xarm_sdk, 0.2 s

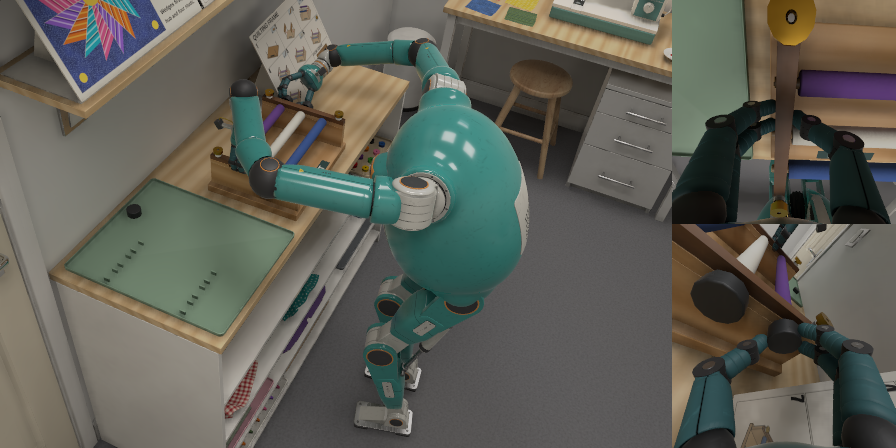R 520 -355 104, 38 90 -23, 70 -11 71, 32, tips 0 -26 145, 12 23 146, -12 23 146. L 540 7 120, 0 0 -100, -15 -99 0, 12, tips 0 15 144, 12 -14 146, -12 -14 146. Base. Camera 36 1448 1403, 11 -71 -70, -97 -24 8
right.set_servo_cartesian([519.9, -355.1, 104.0, 108.0, -41.8, 145.0])
right.set_gripper_position(212)
right.move_thumb(0.0, -25.6, 144.8)
right.move_index(11.5, 22.8, 146.1)
right.move_middle(-11.5, 23.2, 146.5)
left.set_servo_cartesian([539.6, 7.4, 120.0, 179.9, -0.1, -8.7])
left.set_gripper_position(79)
left.move_thumb(0.0, 14.7, 144.2)
left.move_index(11.5, -14.1, 146.0)
left.move_middle(-11.5, -14.3, 145.8)
base.move(0.0, 0.0, 0.0)

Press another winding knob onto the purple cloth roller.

right.set_servo_cartesian([520.0, -358.5, 103.9, 108.2, -41.7, 144.6])
right.set_gripper_position(110)
right.move_thumb(0.0, -1.2, 135.4)
right.move_index(11.5, 3.8, 139.8)
right.move_middle(-11.5, 3.7, 140.0)
left.set_servo_cartesian([539.5, 7.6, 116.0, 180.0, 0.1, -8.7])
left.set_gripper_position(0)
left.move_thumb(0.0, -7.5, 132.7)
left.move_index(11.5, 5.5, 137.3)
left.move_middle(-11.5, 4.4, 138.2)
base.move(0.0, -0.2, 0.0)
